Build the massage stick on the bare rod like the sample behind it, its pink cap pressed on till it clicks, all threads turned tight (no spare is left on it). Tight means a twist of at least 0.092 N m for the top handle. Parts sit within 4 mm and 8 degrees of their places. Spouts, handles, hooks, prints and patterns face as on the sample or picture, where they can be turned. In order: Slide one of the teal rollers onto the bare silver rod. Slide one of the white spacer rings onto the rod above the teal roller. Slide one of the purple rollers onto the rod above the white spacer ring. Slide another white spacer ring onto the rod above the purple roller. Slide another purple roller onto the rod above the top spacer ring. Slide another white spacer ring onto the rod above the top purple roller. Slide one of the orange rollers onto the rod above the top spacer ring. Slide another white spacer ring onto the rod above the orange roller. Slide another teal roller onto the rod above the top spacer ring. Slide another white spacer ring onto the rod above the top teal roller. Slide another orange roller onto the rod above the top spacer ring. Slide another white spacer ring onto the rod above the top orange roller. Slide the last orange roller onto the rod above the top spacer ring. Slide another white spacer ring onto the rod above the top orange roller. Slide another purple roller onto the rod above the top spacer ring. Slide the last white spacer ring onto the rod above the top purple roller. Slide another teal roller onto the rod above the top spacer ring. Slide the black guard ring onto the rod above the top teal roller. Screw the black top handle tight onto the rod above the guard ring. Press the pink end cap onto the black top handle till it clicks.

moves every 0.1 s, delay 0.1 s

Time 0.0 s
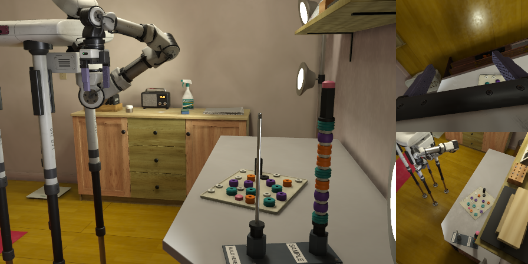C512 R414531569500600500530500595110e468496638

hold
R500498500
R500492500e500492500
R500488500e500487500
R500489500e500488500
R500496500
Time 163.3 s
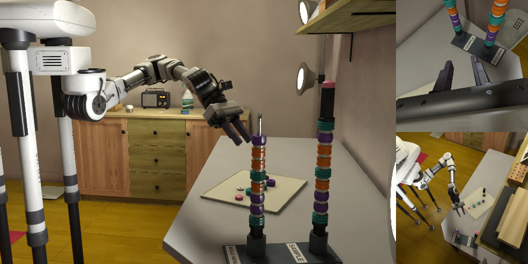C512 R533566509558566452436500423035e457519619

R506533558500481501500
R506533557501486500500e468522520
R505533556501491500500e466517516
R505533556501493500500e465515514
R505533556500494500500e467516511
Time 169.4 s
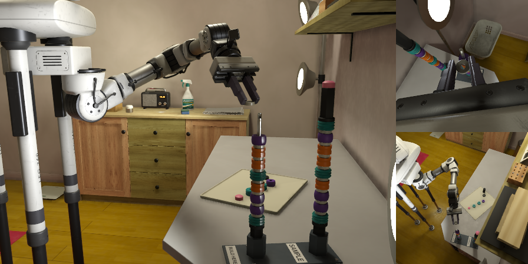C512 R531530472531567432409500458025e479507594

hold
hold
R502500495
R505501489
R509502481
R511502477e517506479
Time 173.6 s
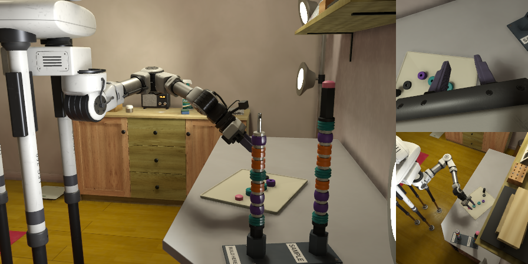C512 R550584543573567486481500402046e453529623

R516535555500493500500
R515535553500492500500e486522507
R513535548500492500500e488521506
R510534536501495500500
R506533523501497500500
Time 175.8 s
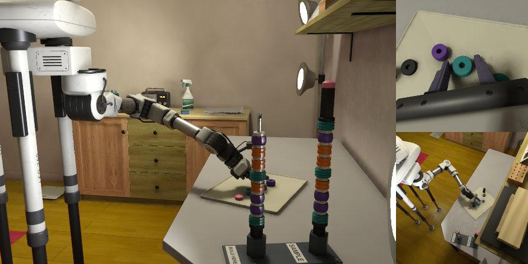C512 R559620573574567496495500400046e445555626

R500502500500500500460
R500501500500500500460
R500500500500500500460
R500500500500500500490
R500500500500500500490
R500499500500500500490
R500494500
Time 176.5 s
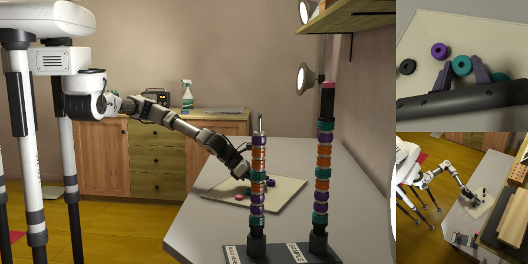C512 R559621573574567496495500400037e445556626

R500486499e501486502
R500474498e501477503
R499464496500501500500e502471502
R496459488500504500500e499467503
R493457478500508500500
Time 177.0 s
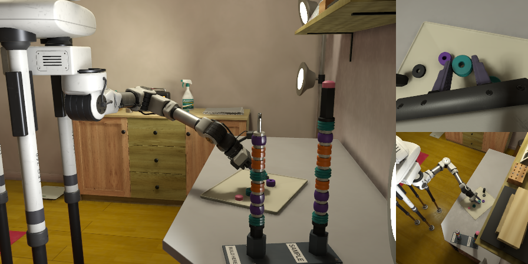C512 R559608571574567495494500400037e445547627

R490458465500512500500
R487460455499515500500e504462496
R486460451499517500500e507460492
R485460450500517500500e507459490
R484460450500517500500
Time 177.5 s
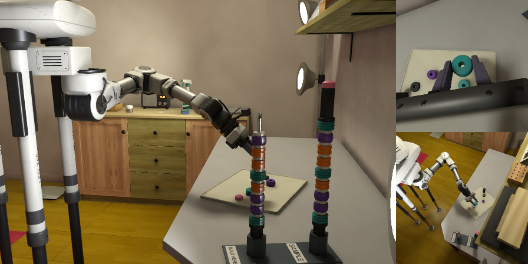C512 R551583547570567475466500406037e447523624

R484460450500516500500
R485460451500516500500e508480491
R484461451499517500500e510489491
R484461451499517500500e513496492
R484460451500516500500e519505492
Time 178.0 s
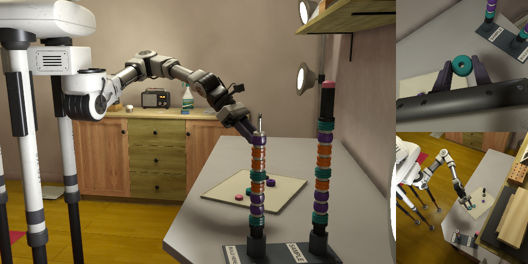C512 R543564523560567456441500419037e451512620

R484460452500516501500e522503489
R483460452500517501500
R483460452500517500500
R483461452499516500500
R484463453499517500500
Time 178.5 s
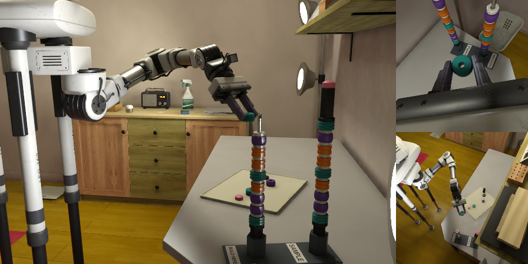C512 R532540494542567439418500443037e465510610

R487466455499517500500
R494476461499511500500
R500487467500505500500
R504495476
R505500484
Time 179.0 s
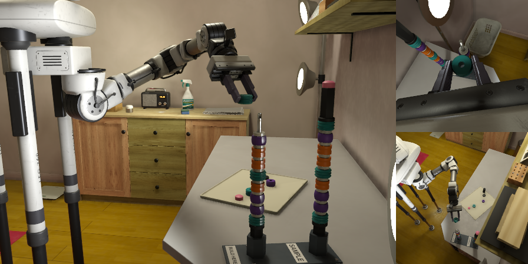C512 R529529476530567433409500458037e476508599

R504501491
R503501495
hold
R501500499
R500500500
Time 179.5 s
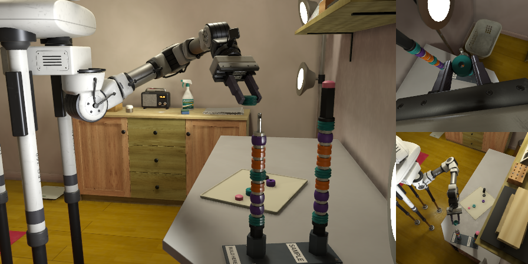C512 R531530472531567433409500458037e479507594

hold
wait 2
R503500495
R505501489
R508502482e516509483
R510503477e519513480
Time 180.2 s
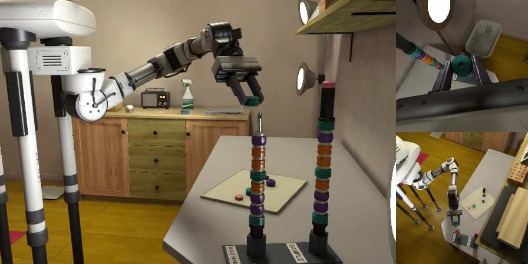C512 R532530469531567433409500458037e480506592

R510504480e515509482
R507505487e508503489
R503506494
R501508498
R500510500
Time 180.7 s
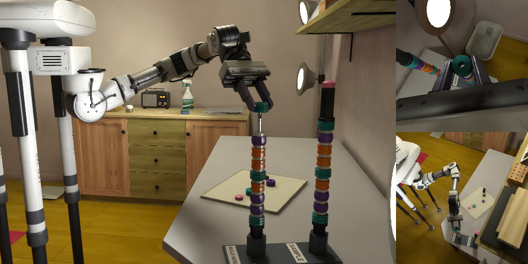C512 R536533461531567433409500458037e487511585

R500511501
R499516500
R499520500
R500517500
R500512500
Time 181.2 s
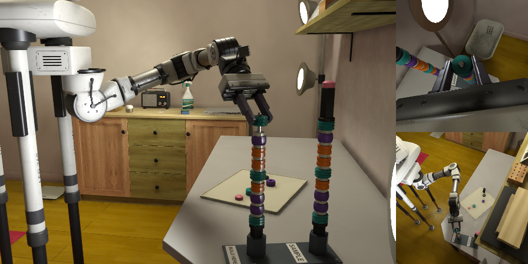C512 R536541461531567433409500458037e488514586

R500507500
R500504500500500500518
hold
hold
hold
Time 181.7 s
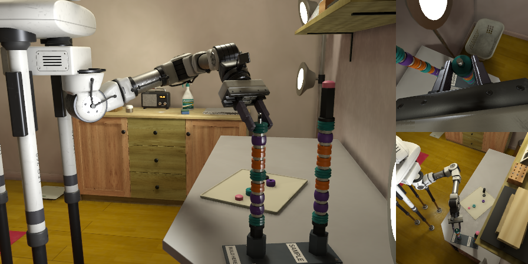C512 R536544461531567433409500458037e488515586

hold
hold
hold
hold
R497499506
R494498514
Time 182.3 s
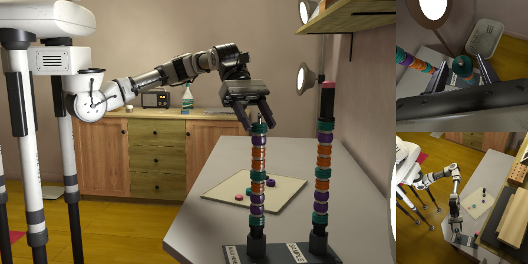C512 R536544461531567433409500458055e488515586

R489496526
R486496536500499500490
R490501542500494500500
R497509544500489500500
R507518547500481500500
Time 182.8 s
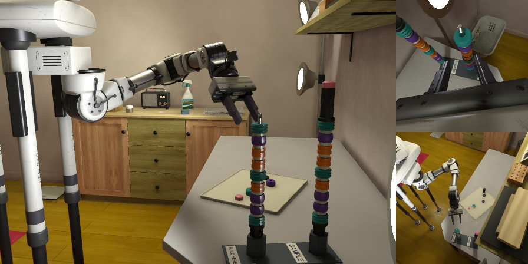C512 R531543479535567434412500452045e478515599

R515526551500473500500
R518530555500469500500e473489518
R519532559501468500500e479498516
R520533561500468500500e485507513
R519533561500467500500e490511511
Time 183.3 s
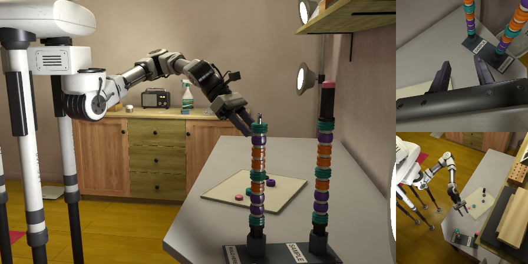C512 R541560512565567464452500412045e462512613

R518532561500467501500e495513508
R518531562501467500500e499514506
R517531562501471500500e498516506
R516530561500476500500e495517507
R516529561500482500500e489517511
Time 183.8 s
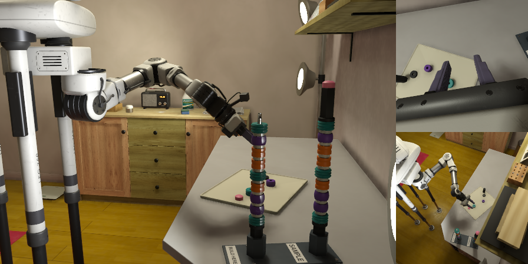C512 R549575541574567501501500400045e460519617

R516528560501488500500e484516513
R516528560500491500500e483517512
R516527560500492500500
R516526560500492500500
R516525559500491500500e491517506
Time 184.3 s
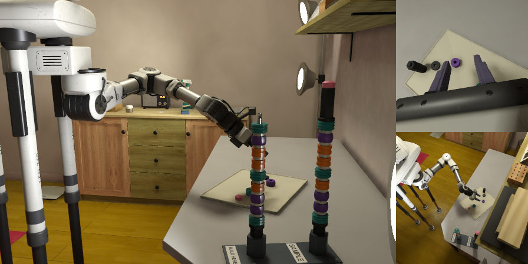C512 R559590574573567516522500403045e451528624

R516525557500490500500e496514503
R514526553501491500500e498515502
R510528540500494500500e498518502
R506528525500497500500
R503524513
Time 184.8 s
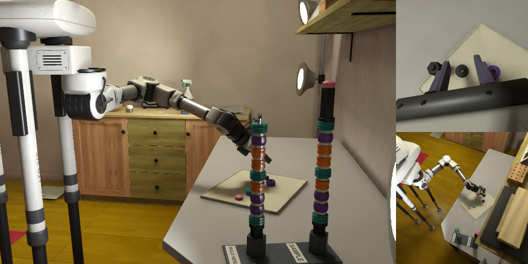C512 R566605601569567526536499407045e448537626

R502518504
R501511501
R500507500
hold
R500501499
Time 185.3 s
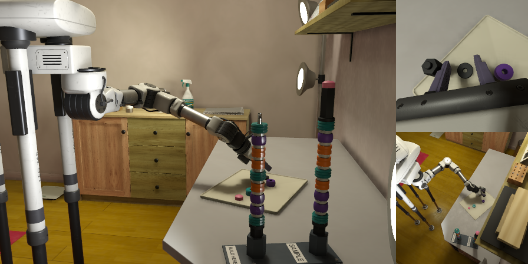C512 R567612603569567527537500407045e449544625

hold
hold
R500504500
R500509501
R500514501
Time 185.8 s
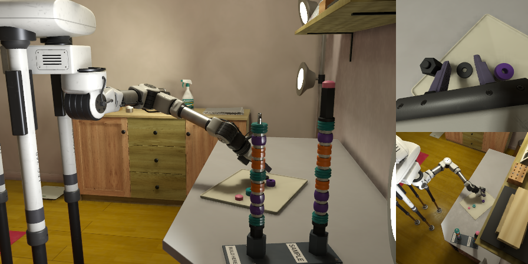C512 R567614603569567527537500407045e449545625

R500516500e501509499
R500514500e502505499
R500510500e502504499
R500505500e499504500
R500503500500500500460
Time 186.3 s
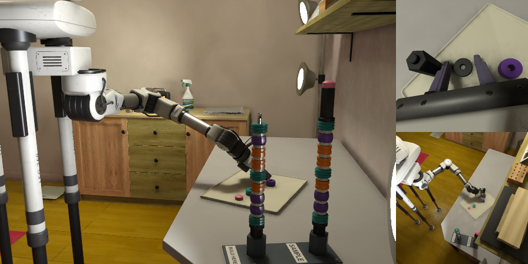C512 R567620603569567527536500407045e450548625

R500502501500500500460
R500501500500500500460
hold
hold
R500500500500500500490
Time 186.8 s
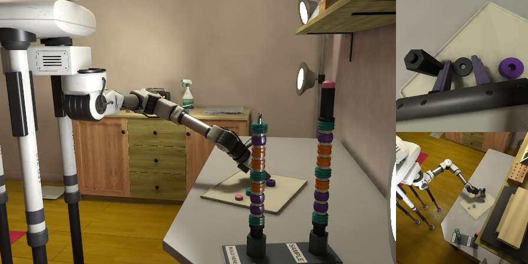C512 R567621603569567527537500407036e450549625

R500499500500500500490
R500493500500500500490
R500485500
R499472498
R498462494500501500500e498471503
R495458482500506500500
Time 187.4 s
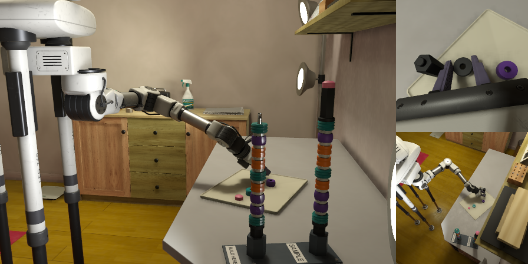C512 R567614603569567527537500407035e449545625

R492460469500512500500
R489462456500516500500
R486464447500519500500e494469499
R485465443500520500500e497466496
R485465442499520500500e497467495
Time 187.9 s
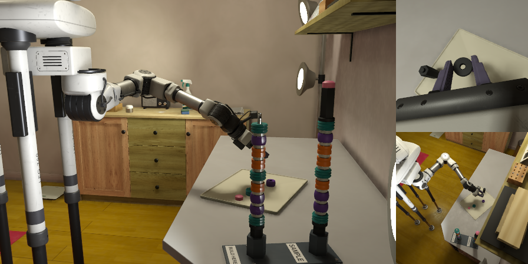C512 R561593584574567511515500401035e445529626

R484465442499520501500e498468493
R484465442500521500500
R484465442500521500500e501484495
R483465442499520500500e504490495
R483465442499520500500e507499497
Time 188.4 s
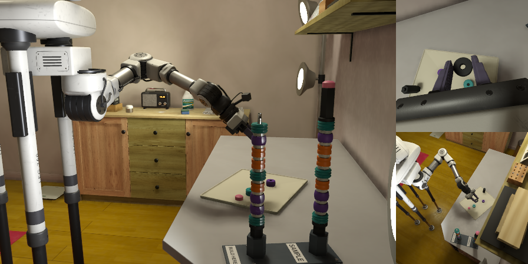C512 R552574553572567483477501403035e445514623

R483465443500521500500e511497494
R482465443500521500500e514490490
R482465442499520500500e519498490
R482465442499520500500e526510490
R482466444500520500500
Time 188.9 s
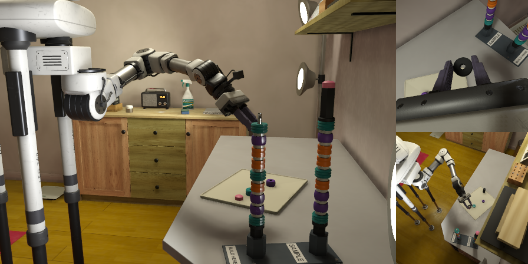C512 R542555522561567457443500418035e451511619

R482465444500520500500
R481465444500520500500
R482467446499521500500
R484470450499520500500
R491478456500514500500
